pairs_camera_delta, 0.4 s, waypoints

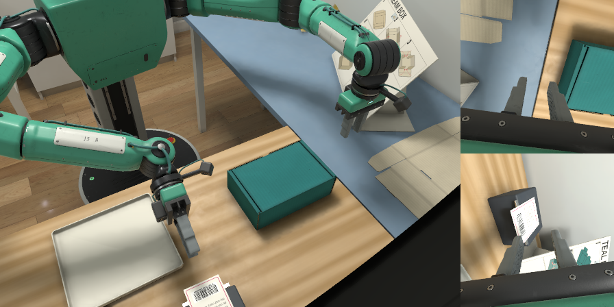R -75 188 707, 40 86 -32, 16 -41 -90, 41. L 306 -61 910, -1 67 74, -87 36 -33, 31. Base. Camera 1585, 1 -67 -74

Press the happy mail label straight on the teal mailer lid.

R: position x=+8 y=+49 z=+17 rotation rx=+0.0 ry=+0.3 rz=+0.3 | L: position x=+0 y=+1 z=+1 rotation rx=+0.0 ry=+0.0 rz=-0.1 | base forward=+0 left=+0 turn_left=+0.0
